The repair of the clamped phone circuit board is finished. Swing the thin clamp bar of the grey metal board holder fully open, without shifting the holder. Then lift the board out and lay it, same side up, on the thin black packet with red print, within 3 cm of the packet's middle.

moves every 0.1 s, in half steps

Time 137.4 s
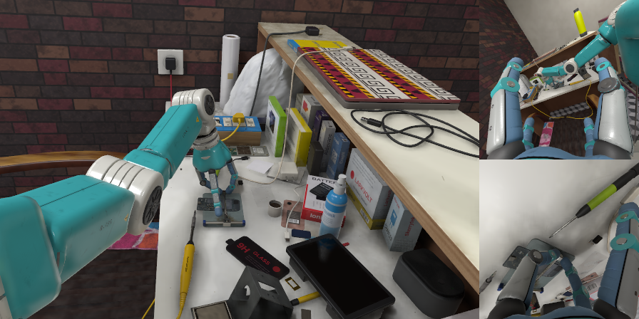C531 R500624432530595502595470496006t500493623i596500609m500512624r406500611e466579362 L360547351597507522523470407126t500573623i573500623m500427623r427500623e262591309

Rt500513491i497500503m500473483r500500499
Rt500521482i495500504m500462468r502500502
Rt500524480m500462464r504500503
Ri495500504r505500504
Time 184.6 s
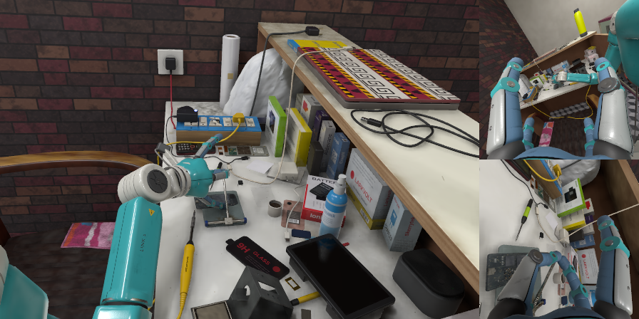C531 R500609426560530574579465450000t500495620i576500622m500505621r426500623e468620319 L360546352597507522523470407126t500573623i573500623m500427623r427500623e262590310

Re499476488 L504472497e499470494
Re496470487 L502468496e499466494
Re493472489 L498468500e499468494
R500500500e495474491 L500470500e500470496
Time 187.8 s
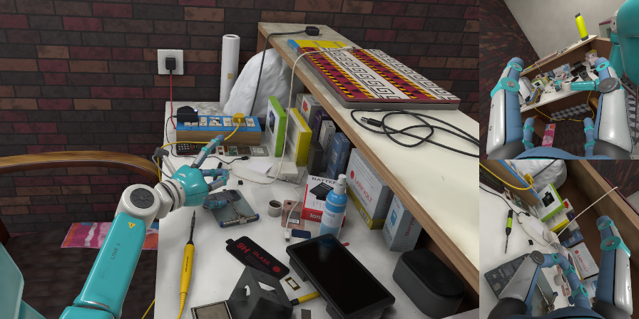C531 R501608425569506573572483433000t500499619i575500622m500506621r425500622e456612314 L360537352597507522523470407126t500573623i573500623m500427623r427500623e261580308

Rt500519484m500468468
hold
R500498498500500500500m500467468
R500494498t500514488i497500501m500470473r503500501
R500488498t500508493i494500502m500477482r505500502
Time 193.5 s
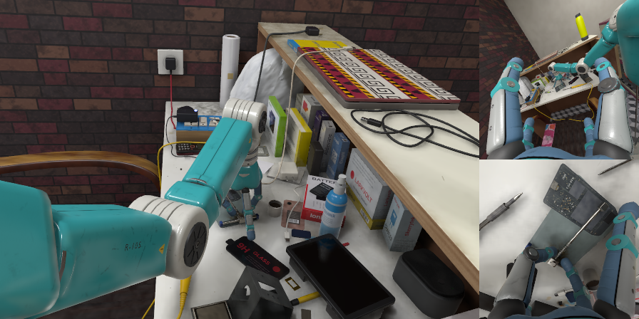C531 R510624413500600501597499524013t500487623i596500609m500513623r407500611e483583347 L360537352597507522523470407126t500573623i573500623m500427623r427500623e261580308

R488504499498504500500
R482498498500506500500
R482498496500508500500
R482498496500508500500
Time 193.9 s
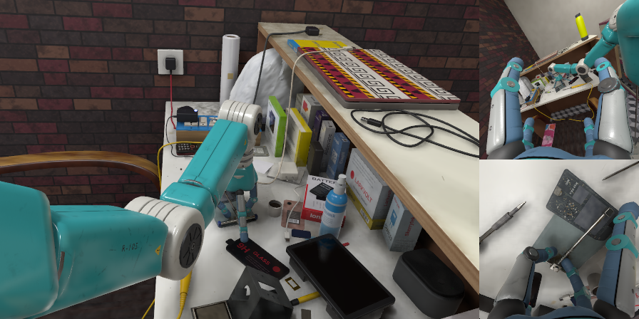C531 R507624413500600500598500519014t500487623i596500609m500515624r407500611e481584347 L360537352597507522523470407126t500573623i573500623m500427623r427500623e261580308

R480498496500506500500
R480498496500506500500m500497499
R480498496500506500500m500496498
R486498498500506500500
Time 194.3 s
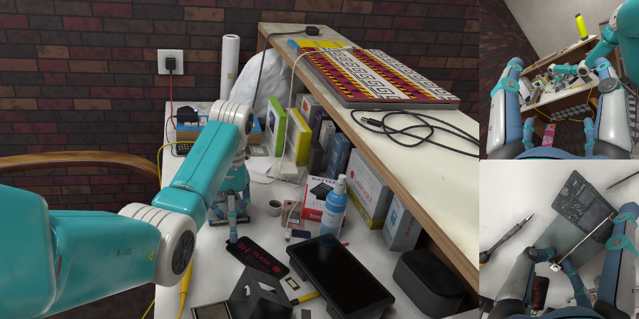C531 R503624412500600500599500514014t500487623i596500609m500515624r407500611e478586346 L360537352597507522523470407126t500573623i573500623m500427623r427500623e261580308

R494498499m500496498
Rm500496499
hold
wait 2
R496498500m500496498
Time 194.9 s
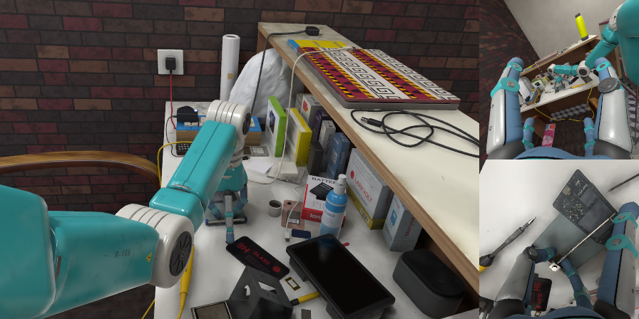C531 R502624412500600500599500513013t500487623i596500609m500514624r407500611e478587346 L360537352597507522523470407126t500573623i573500623m500427623r427500623e261580308

R494498499
R494498497m500496498
R496498498
R494498497
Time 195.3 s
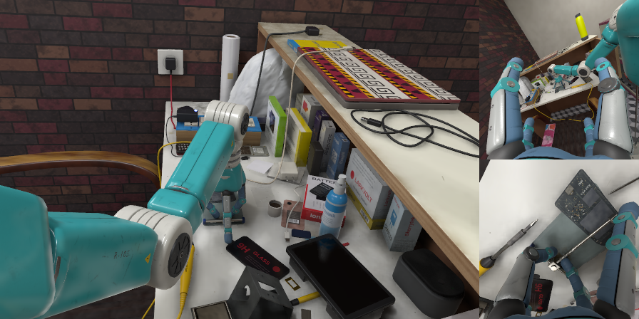C531 R501624412500600500599500513012t500487623i596500609m500513623r407500611e477587346 L360537352597507522523470407126t500573623i573500623m500427623r427500623e261580308

hold
hold
R498496500m500497499
R504494500
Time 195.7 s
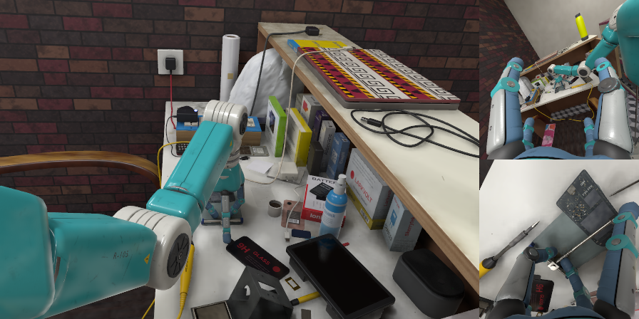C531 R501624412500600499599500513011t500487623i596500609m500512623r407500611e477587346 L360537352597507522523470407126t500573623i573500623m500427623r427500623e261580308

R507488505502500500500
R508468519505506493500m500499500
R502452534506510487500m500502501
R498450546506510485500
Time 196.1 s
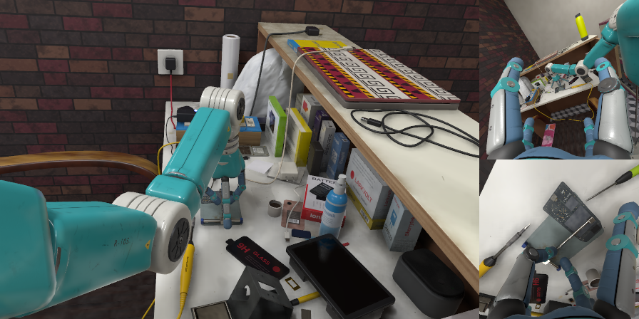C531 R502618418506600502599493509010t500487623i596500609m500511623r407500611e477584349 L360537352597507522523470407126t500573623i573500623m500427623r427500623e261580308

R495458556508510485500
R493464560508508485500
R493466554508506487500m500501500
R496476532505504491500
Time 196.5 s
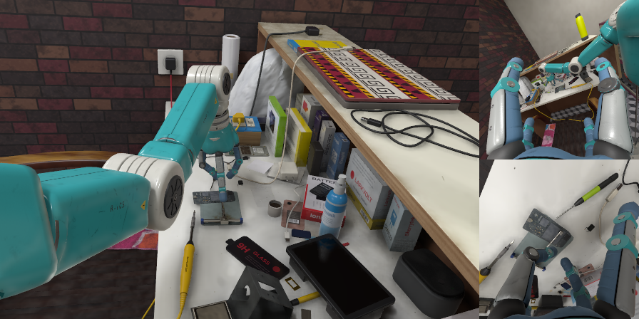C531 R500610430517598507599483502012t500487623i596500609m500512623r407500611e474573357 L360537352597507522523470407126t500573623i573500623m500427623r427500623e261580308

R501490510
hold
hold
R498500498 L500498498
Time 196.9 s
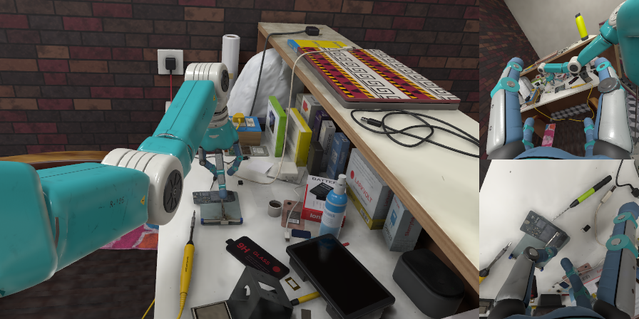C531 R501610430518598507598482502012t500487623i596500609m500513623r407500611e474572357 L360537352597507522523470407126t500573623i573500623m500427623r427500623e261580308

R498510498e502512500 L500508498e500512500
R500526498e500530500 L500526498e498528500
R502540498e498544502 L500538500e498540502
R500540498e496548503 L500540500e498540504
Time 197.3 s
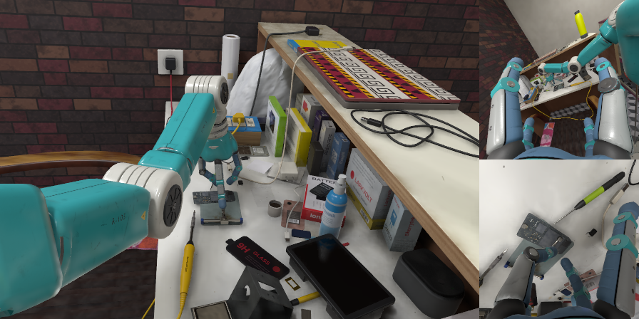C531 R501618430518598507598482502012t500487623i596500609m500513623r407500611e473577357 L360544352597507522523470407126t500573623i573500623m500427623r427500623e261585308

R500528500e496542503 L500530498e497534506
R500512500e496524503 L500514496e497520506
R500498498
R498494498
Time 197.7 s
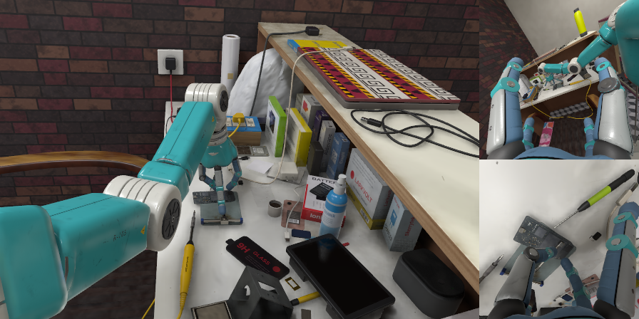C531 R501620430518598507598482502012t500487623i596500609m500513623r407500611e473583358 L360547352597507522523471407126t500573623i573500623m500427623r427500623e261589309

hold
L500498498
Rt500498500m500502500
R499498508t500495500m500505500
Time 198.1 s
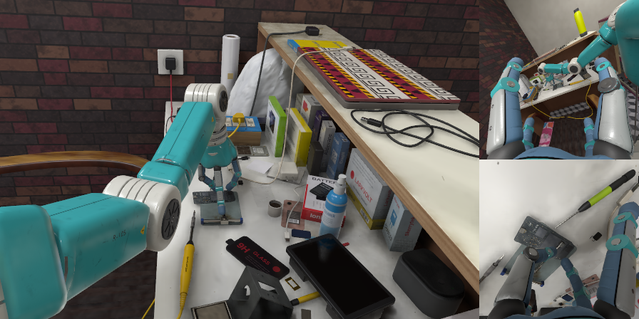C531 R500620430518598507598482502014t500486623i596500609m500514623r407500611e472583358 L360547352597507522523470407126t500573623i573500623m500427623r427500623e261589309

R498500520m500505500
R497498528
R498500530
R499502522
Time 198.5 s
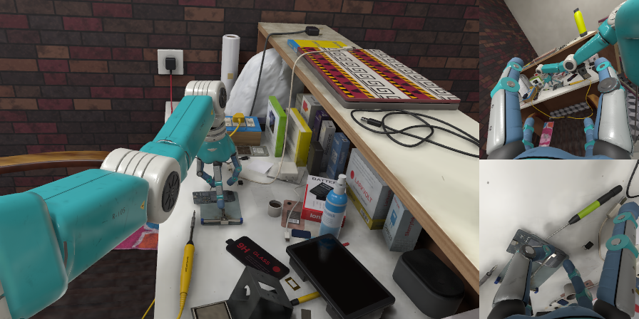C531 R500621437517598507598482502022t500482623i596500609m500518623r407500611e472575362 L360547352597507522523470407126t500573623i573500623m500427623r427500623e261589309

R499506508
R500510502
R502512500
R500506500
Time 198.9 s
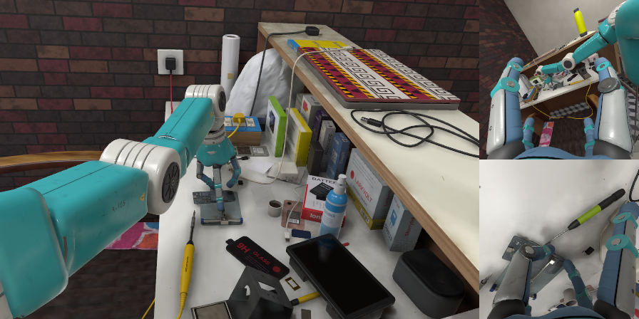C531 R500624437518598507598482502022t500482623i596500609m500518623r407500611e472572363 L360547352597507522523470407126t500573623i573500623m500427623r427500623e261589309

R500500500
R500498496
R501498492
R499498488
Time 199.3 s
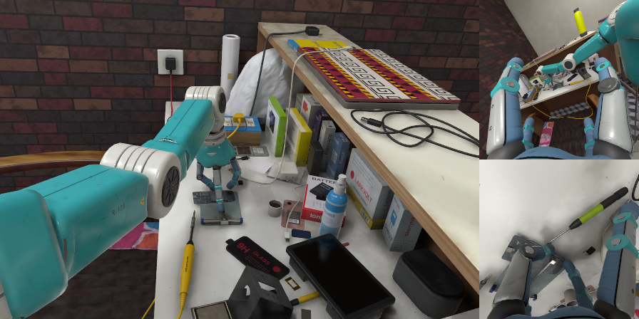C531 R500624437518598507598482502022t500482623i596500609m500518623r407500611e472573363 L360547352597507522523470407126t500573623i573500623m500427623r427500623e261589309

R501496490
R501498490498500500500
R501498488
hold
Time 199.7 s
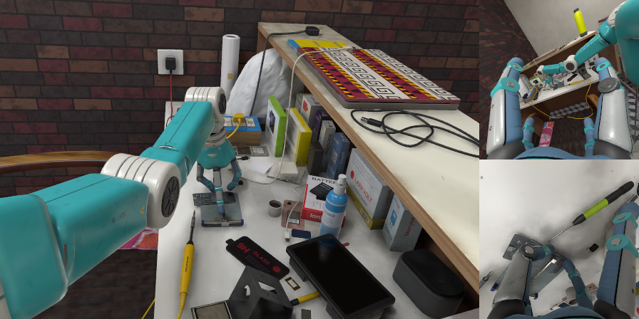C531 R500624435518598507598482502022t500482623i596500609m500518623r407500611e472576361 L360547352597507522523470407126t500573623i573500623m500427623r427500623e261589309

hold
hold
R500494498
hold
R500494500
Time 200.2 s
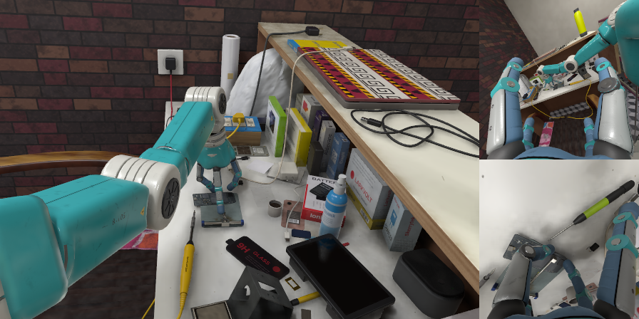C531 R500624435518598506598482502023t500482623i596500609m500518623r407500611e472577361 L360547352597507522523470407126t500573623i573500623m500427623r427500623e261589309

hold
R500496498
R501496494
R499498492
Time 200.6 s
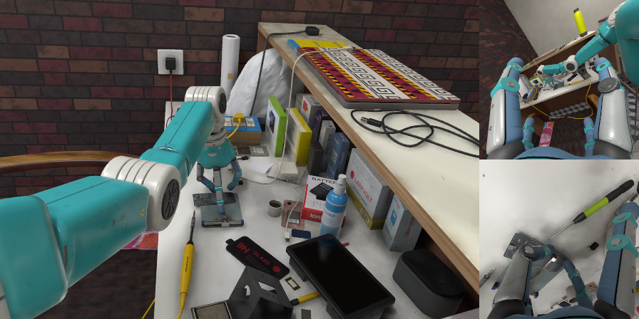C531 R500623434518598507598482502022t500482623i596500609m500518623r407500611e472577361 L360547352597507522523470407126t500573623i573500623m500427623r427500623e261589309

hold
R500496496
hold
hold
hold
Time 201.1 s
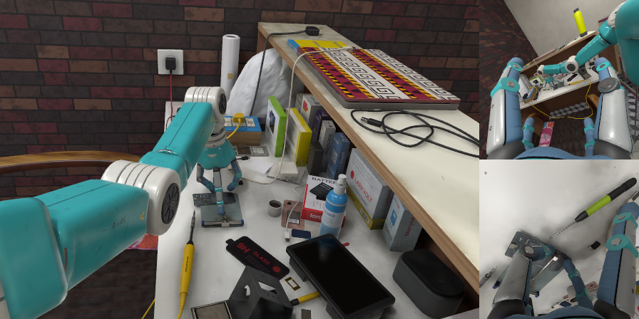C531 R500623434518598506598482502022t500482623i596500609m500518623r407500611e472578361 L360547352597507522523470407126t500573623i573500623m500427623r427500623e261589309

R500498504
R499498510
hold
hold
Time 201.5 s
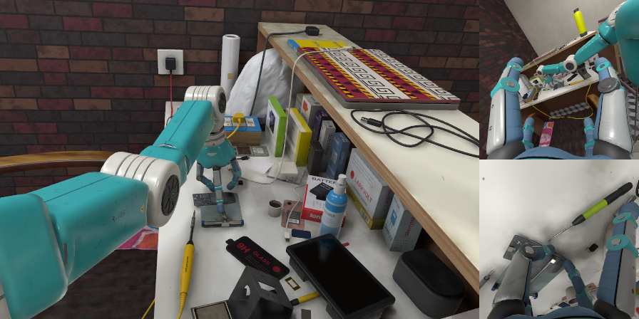C531 R500623435518598506598482502022t500482623i596500609m500518623r407500611e472576362 L360547352597507522523470407126t500573623i573500623m500427623r427500623e261589309

R500498498
hold
R500498498
R501498494
hold
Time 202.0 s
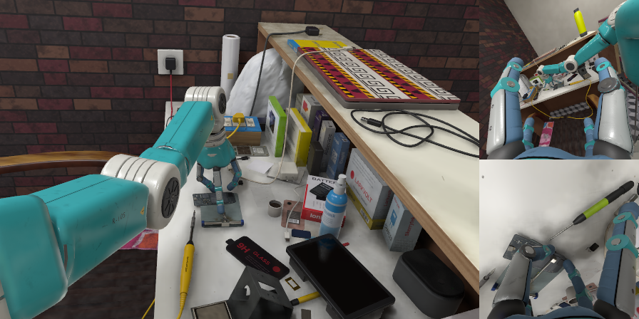C531 R500624435518598507598482502022t500482623i596500609m500518623r407500611e472577361 L360547352597507522523470407126t500573623i573500623m500427623r427500623e261589309

R501498494
R501498492
R501498492
R501496494
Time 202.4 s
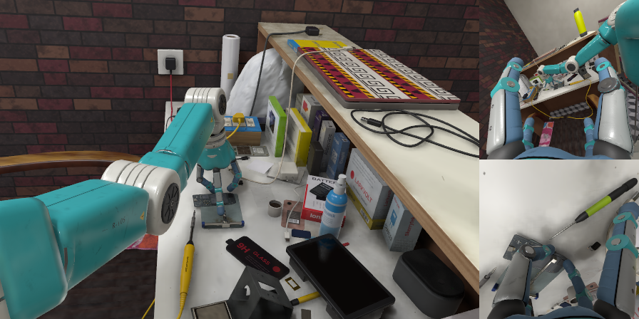C531 R500624434518598507598482502022t500482623i596500609m500518623r407500611e472578361 L360547352597507522523470407126t500573623i573500623m500427623r427500623e261589309

hold
hold
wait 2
R500496500
R500496498
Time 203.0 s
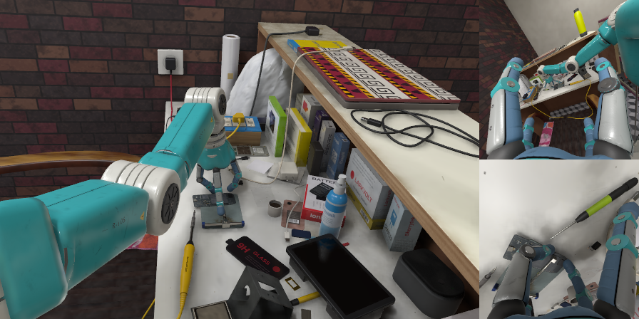C531 R500624434518598506598482502022t500482623i596500609m500518623r407500611e472579361 L360547352597507522523470407126t500573623i573500623m500427623r427500623e261589309

R500496496
R501496494
R501496494
hold
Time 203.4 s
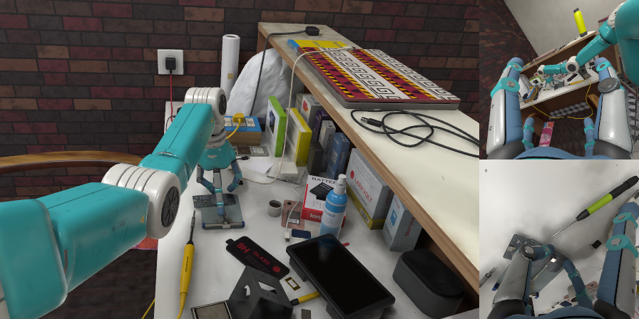C531 R500623433518598507598482502023t500482623i596500609m500518623r407500611e472580360 L360547352597507522523470407126t500573623i573500623m500427623r427500623e261589309

hold
R499486496500494502500t500497500m500504500
R499476496500486502500t500487500m500512500
R499478494498476502500t500479499m500520500
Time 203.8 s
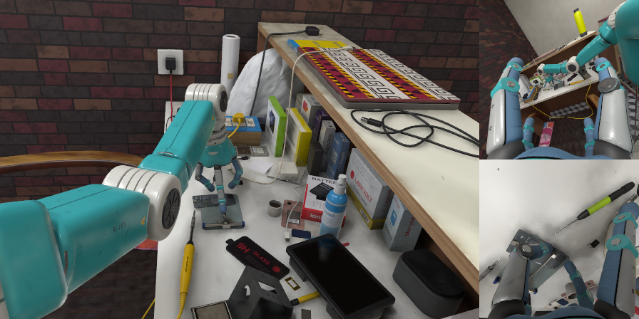C531 R500621433516598508598483509036t500475623i596500609m500524623r407500611e472580360 L360547352597507522523470407126t500573623i573500623m500427623r427500623e261589309

R499486492496468501500t500475500m500526500
R499492490498466502500t500474500m500528500
R499492488498464502500t500476500m500527500
R498494486496464501500
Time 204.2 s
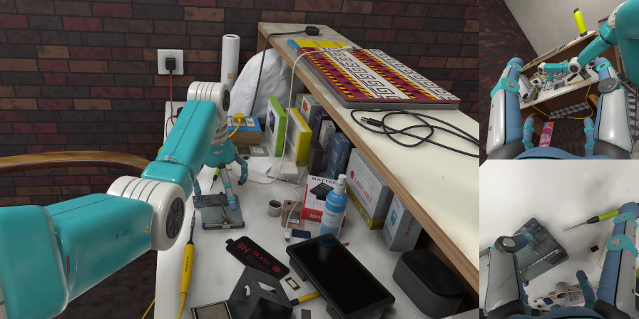C531 R499619431513599509592484535097t500444624i596500609m500555624r407500611e474583358 L360547352597507522523470407126t500573623i573500623m500427623r427500623e261589309

R498494486496464501500
R498494486498464502500t500497500
R498492486498464502500
R498494486496466501500
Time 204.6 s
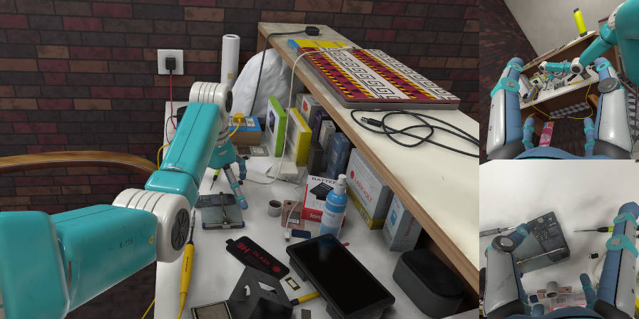C531 R499618428510599510579486559109t500438623i596500609m500561623r406500611e476586355 L360547352597507522523470407126t500573623i573500623m500427623r427500623e261589309

R500494486496466501500
R500496486496464501500
R500496486498464502500
R498496484496464501500
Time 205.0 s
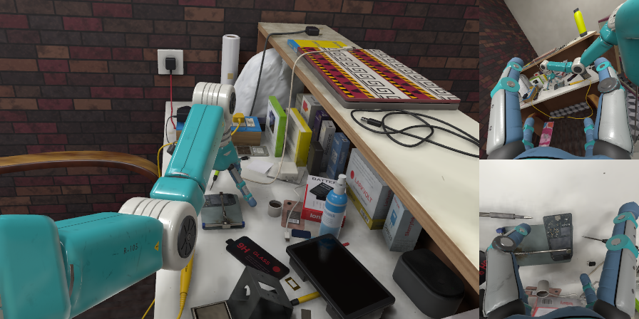C531 R499618425506599510561488579109t500438623i596500609m500561623r406500611e479588353 L360547352597507522523470407126t500573623i573500623m500427623r427500623e261589309

R498500484496464500500
R500500486496466500500
R500502484494466499500
R500502484494464497500
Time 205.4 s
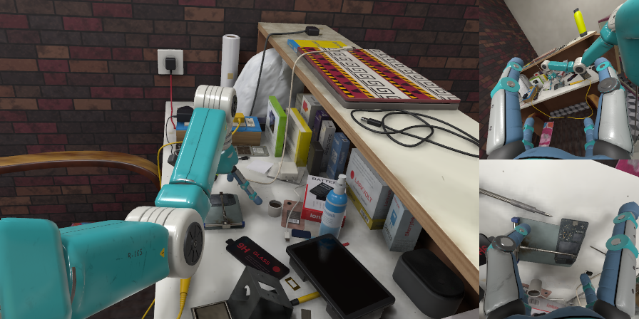C531 R498619422505600508537491592109t500438623i596500609m500561623r406500611e481590351 L360547352597507522523470407126t500573623i573500623m500427623r427500623e261589309

R500502486496464498500
R500504486496464500500
R500504484496466500500
R500502484494466499500
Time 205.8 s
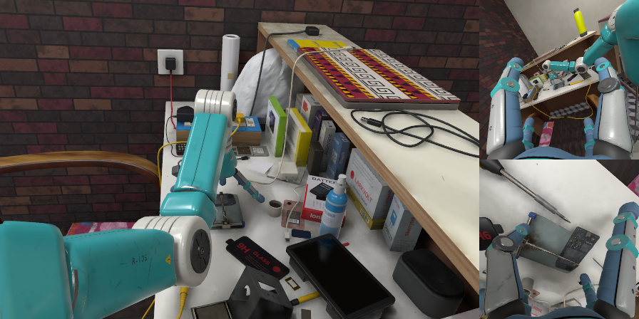C531 R498620419504600506511494599109t500438623i596500609m500561623r406500611e484591348 L360547352597507522523470407126t500573623i573500623m500427623r427500623e261589309

R500502486494466499500
R499502488496470500500
R499502490498476500500
R499498494498486500500
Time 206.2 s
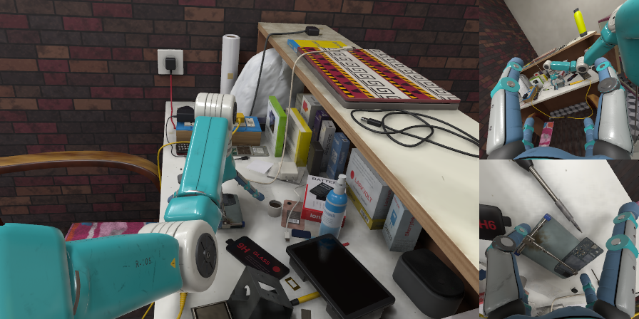C531 R498621416504600504490496599109t500438623i596500609m500561623r406500611e486592347 L360547352597507522523470407126t500573623i573500623m500427623r427500623e261589309

hold
R500496498
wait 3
R500500500
R500502500
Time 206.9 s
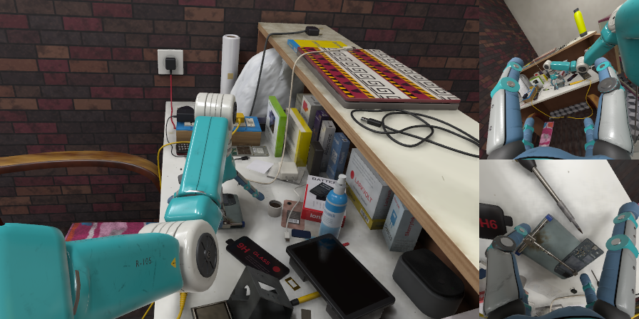C531 R498621416504600504490497599109t500438623i596500609m500561623r406500611e486592347 L360547352597507522523470407126t500573623i573500623m500427623r427500623e261589309

R500504498
R500506498
R500506498
R500504498
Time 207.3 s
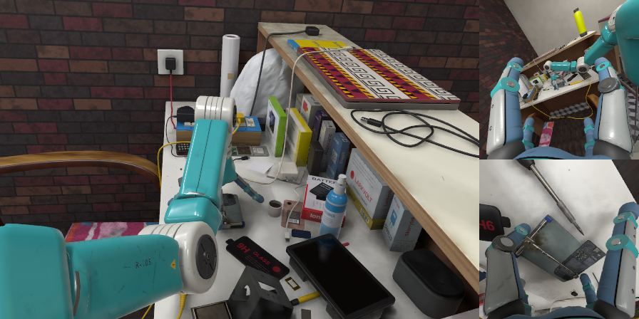C531 R498623416504600504490497599109t500438623i596500609m500561623r406500611e486593346 L360547352597507522523470407126t500573623i573500623m500427623r427500623e261589309

R500504500
R500502500
R500500498
R500500498
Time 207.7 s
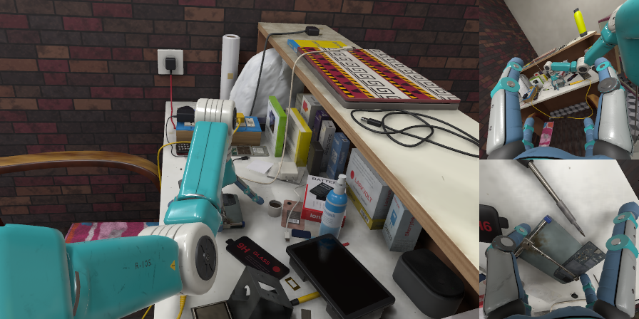C531 R498624416504600504490497599109t500438623i596500609m500561623r406500611e486593346 L360547352597507522523470407126t500573623i573500623m500427623r427500623e261589309

R500502498
hold
R500502498
hold
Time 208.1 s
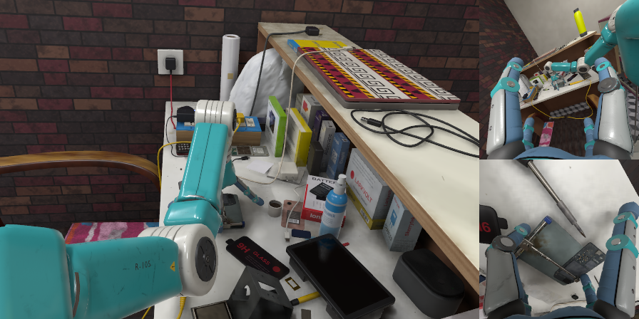C531 R498625416504600504490497599110t500438623i596500609m500562623r406500611e486593346 L360547352597507522523470407126t500573623i573500623m500427623r427500623e261589309

R500502498
R498504498
R500498500500500500500
hold
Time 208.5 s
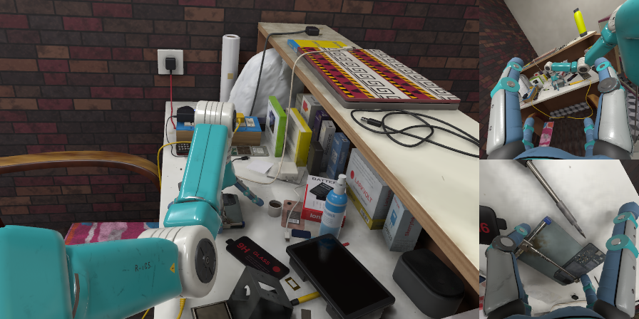C531 R498625416504600505490496599110t500438623i596500609m500562623r406500611e486594345 L360547351597507522523470407126t500573623i573500623m500427623r427500623e261589309

hold
R500498498
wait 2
R500500500494500497500t500503500m500498500
R500500500491500495500t500511500m500490500
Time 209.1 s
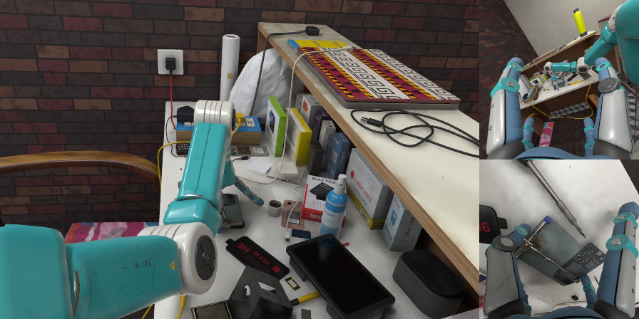C531 R498625416505600502490498599109t500440623i596500609m500562623r406500611e486593346 L360547351597507522523470407126t500573623i573500623m500427623r427500623e261589309

R500500500492502497500t500512500m500492501
R500502500t500506501i499500501m500489502r498500498
Rt500506501i498500502m500487503r499500499
R500502502t500508501i497500502m500484502r501500500
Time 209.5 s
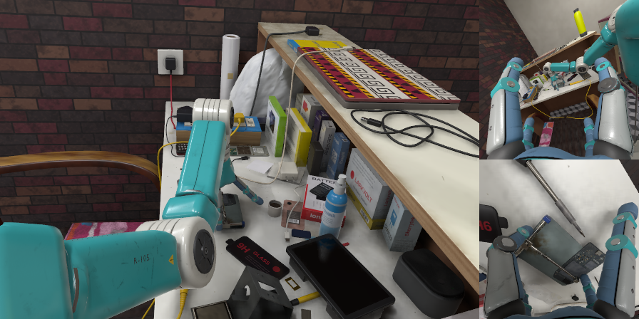C531 R498625417506600501491500600105t500442624i595500610m500561623r407500612e485592347 L360547351597507522523471407126t500573623i573500623m500427623r427500623e261589309

R500502502t500510500i497500502m500483501
Rt500512500i498500502m500483501r501500500
R500504500t500514500i495500504m500481501
R500502502t500515500m500480501
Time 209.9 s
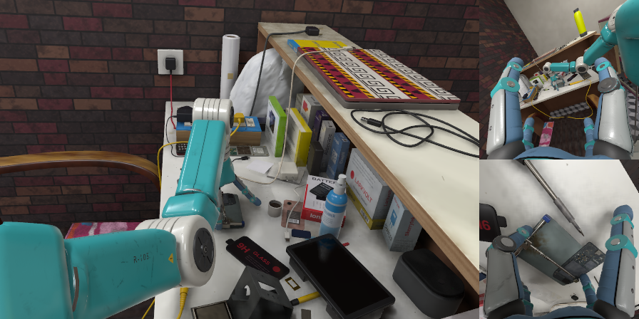C531 R498625417506600501491500600104t500442623i591500613m500560623r412500615e485591348 L360547351597507522523471407126t500573623i573500623m500427623r427500623e261589309

Rt500515500i497500502m500478501r497500498
R500504502t500517500i498500501m500476501r497500498
Rt500518500i498500501m500475500
Rt500519500i497500502m500473500r499500499
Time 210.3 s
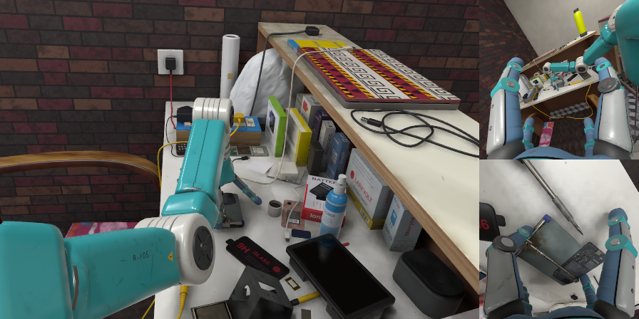C531 R498625418506600501491500600104t500442623i587500615m500560623r410500614e485591348 L360547351597507522523471407126t500573623i573500623m500427623r427500623e261589309

Rt500520500i497500502m500471500
Rt500521499i497500502m500470499r501500500
Rt500522499m500469499r502500501
Rt500523499i498500501m500467499r504500503
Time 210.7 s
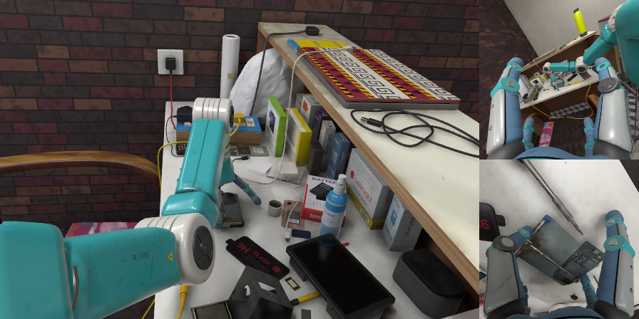C531 R498625418506600501491500600103t500443623i585500617m500560623r412500615e485591348 L360547351597507522523471407126t500573623i573500623m500427623r427500623e261589309

Ri498500501m500465498r506500504
Rt500524498i498500501m500464497
R500498500500500500500t500525498i498500501m500462497r503500502
Rt500526498i498500501m500461496r502500501
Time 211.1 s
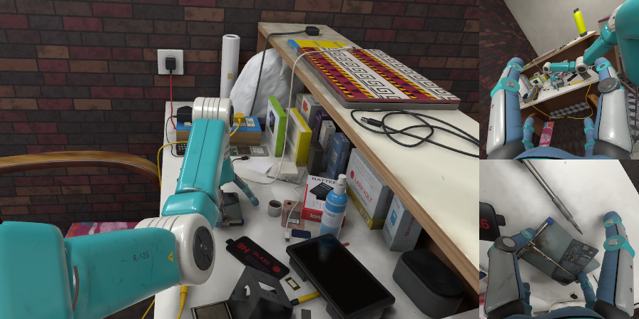C531 R498624418506600501491499600086t500449624i582500618m500549624r416500618e485591348 L360547351597507522523470407126t500573623i573500623m500427623r427500623e261589309

Rt500528496i498500501m500463493r502500501
Rt500530493i498500501m500468491
Rt500528491i498500501m500473490r503500501
Rt500527489i498500501m500468484r503500501
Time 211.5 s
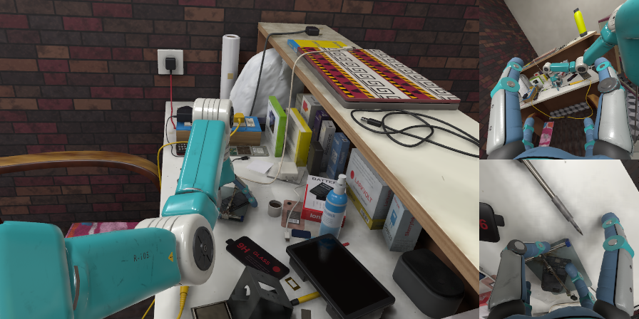C531 R498625418506600501491500600025t500479618i580500619m500517616r420500619e485591348 L360547352597507522523470407126t500573623i573500623m500427623r427500623e261589309

Rt500522491i498500501m500474487r503500501
Rt500511497m500488496r501500501
Rt500501502i500500501m500500504r499500500
Rt500484508i506500497m500518512r494500497
